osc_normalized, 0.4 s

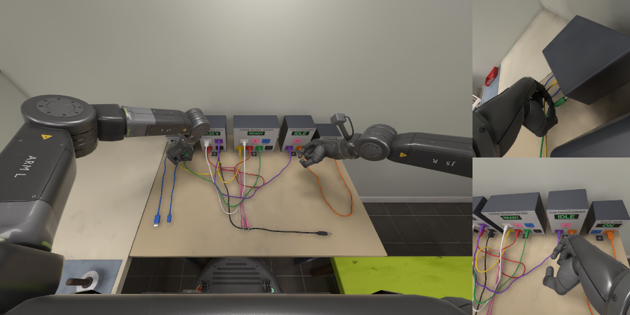R 438 -219 911, -16 65 -74, 92 -17 -34, 8, tips 17 31 106, 18 64 108, 7 44 74, -10 40 66, -22 39 60. L 502 217 822, -10 -7 -99, 2 -100 7, 0, tips 17 -37 107, 19 -51 109, 7 -45 63, -10 -43 56, -22 -41 51. Base. Head 0 50. Camera 86 -1 1384, 61 0 -79, 0 -100 0

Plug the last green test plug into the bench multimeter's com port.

[0.000, 0.000, 0.000, 0.000, 0.000, 0.000, 0.83, 0.000, 0.000, 0.000, 0.000, 0.000, 0.000, 0.000, 0.000, 0.000, 0.000, 0.000, 0.000, 0.000, 0.000, 0.000, 0.048, -0.003, 0.001, 0.000, 0.000, 0.000, 1.00, 0.000, 0.000, 0.000, 0.000, 0.000, 0.000, 0.000, 0.000, 0.000, 0.000, 0.000, 0.000, 0.000, 0.000, 0.000, 0.000, 0.000, 0.000, 0.000, 0.000]
